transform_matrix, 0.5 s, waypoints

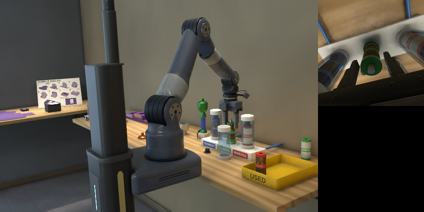R 521 134 130, 0 1 -100, 1 -100 0, 56. Base. Camera -588 -1045 503, 51 84 -16, 85 -52 -5
matrix: 1.000 0.013 0.005 0.521 0.013 -1.000 0.005 0.134 0.005 -0.005 -1.000 0.130; gripper: 0.056
base: 0.000 0.000 0.000

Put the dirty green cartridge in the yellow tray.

matrix: 1.000 0.013 0.003 0.521 0.013 -1.000 0.004 0.133 0.003 -0.004 -1.000 0.129; gripper: 0.036
